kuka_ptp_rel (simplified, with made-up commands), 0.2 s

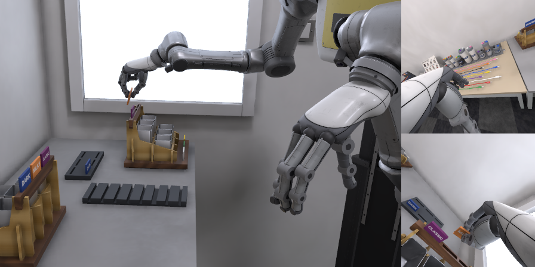R joints -32 40 29 109 21 -47 17, 305 -767 236, 8 -35 -93, 86 -45 24, 1, tips 17 42 134, 26 59 135, 6 59 135, -11 47 60. L joints 7 -2 -17 144 -12 -115 10, 444 199 322, 0 0 -100, -100 0 0, 104, tips 9 10 133, 25 -112 135, 6 -113 135, -11 -113 131. Torso joints 874. Base. Camera 852 540 560, -51 -80 -31, -85 53 4

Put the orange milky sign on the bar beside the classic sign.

R: PTP_REL {A1 -1.57, A2 -2.66, A3 0.48, A4 0.16, A5 -2.67, A6 3.33, A7 -1.29}
R: GRIP(0.0)
R: SET_thumb({thumb_x -0.5, thumb_y 1.0, thumb_z 0.0})
R: SET_middle({middle_x 0.2, middle_y -0.9, middle_z 0.2})
L: PTP_REL {A1 0.07, A2 -0.01, A3 -0.02, A4 -0.16, A5 -0.02, A6 0.04, A7 0.03}
